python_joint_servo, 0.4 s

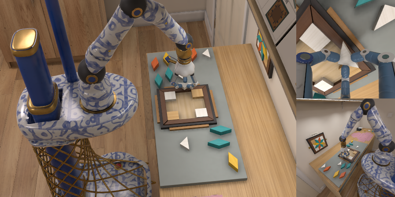R joints -3 29 14 119 -13 33 6, 445 98 863, 0 0 -100, 94 33 0, 24, tips 0 -21 132, 18 10 133, -16 9 133. Torso joints 529. Base. Camera 283 -1316 2230, 0 70 -71, 100 -6 -7
arm.servo_j([-0.045, 0.507, 0.243, 2.080, -0.224, 0.576, 0.113])
arm.gripper.move(0.024)
arm.move_thumb(0.000, -0.021, 0.132)
arm.move_index(0.018, 0.010, 0.133)
arm.move_middle(-0.016, 0.009, 0.133)
torso.move(0.529)
base.move(0.000, 0.000, 0.000)

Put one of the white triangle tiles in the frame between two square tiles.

arm.servo_j([0.028, 0.504, 0.280, 2.132, -0.271, 0.537, -0.070])
arm.gripper.move(0.009)
arm.move_thumb(0.000, -0.019, 0.131)
arm.move_index(0.013, 0.008, 0.130)
arm.move_middle(-0.011, 0.007, 0.130)
